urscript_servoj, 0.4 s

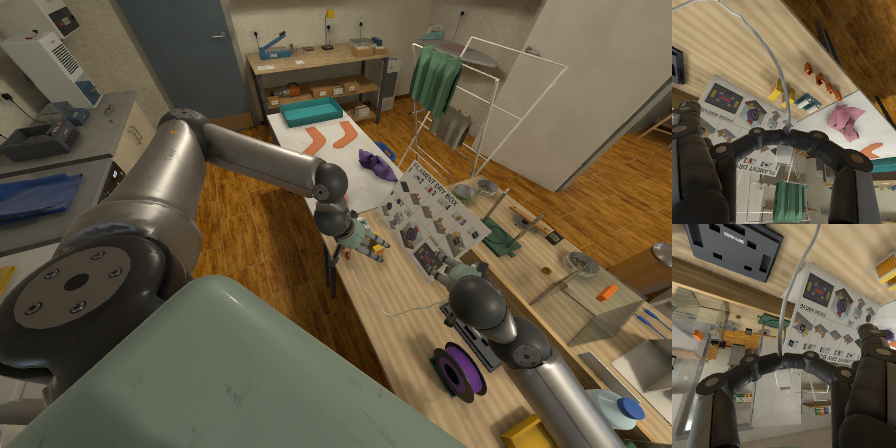R joints 24 30 -52 131 -11 -102 -23, 507 -106 316, 69 -12 -71, 7 99 -10, 0, tips 0 -13 129, 23 87 141, 0 5 131, -23 87 140. L joints 86 53 -100 132 -72 -39 75, 483 202 279, 48 -4 -88, 0 100 -4, 0, tips 0 13 128, 23 -93 137, 0 -5 130, -23 -92 138. Torso joints 915. Base. Camera 119 42 836, 53 34 -78, 53 -85 0
servoj([0.4260, 0.5266, -0.9012, 2.2948, -0.1951, -1.7802, -0.3969]) # right
rq_move(254) # right
set_thumb([0.000, -0.013, 0.129]) # right
set_index([0.023, 0.087, 0.141]) # right
set_middle([0.000, 0.005, 0.131]) # right
set_ring([-0.023, 0.087, 0.140]) # right
servoj([1.4975, 0.9182, -1.7535, 2.3052, -1.2555, -0.6736, 1.3112]) # left
rq_move(254) # left
set_thumb([0.000, 0.013, 0.128]) # left
set_index([0.023, -0.093, 0.137]) # left
set_middle([0.000, -0.005, 0.130]) # left
set_ring([-0.023, -0.092, 0.138]) # left
set_torso([0.915])
set_base([0.000, 0.000, 0.0000])

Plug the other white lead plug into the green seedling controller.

rq_move(255) # right
set_thumb([0.000, -0.008, 0.127]) # right
set_middle([0.000, -0.001, 0.127]) # right
servoj([1.4980, 0.9115, -1.7540, 2.3072, -1.2612, -0.6752, 1.3223]) # left
rq_move(255) # left
set_thumb([0.000, 0.010, 0.127]) # left
set_middle([0.000, 0.000, 0.127]) # left
set_ring([-0.023, -0.097, 0.134]) # left
set_base([0.000, 0.000, 0.0003])
